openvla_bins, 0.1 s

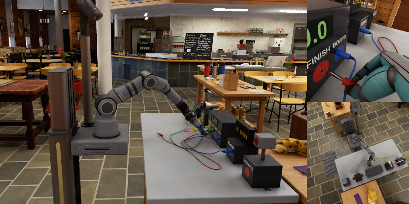R 301 186 1564, 56 80 24, 7 24 -97, 3, tips 16 28 104, 13 50 105, 6 38 53. Base. Camera 588, 2 -97 -23

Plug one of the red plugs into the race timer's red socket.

128 128 128 128 128 128 0 128 128 128 128 128 128 128 128 128 128 128 128
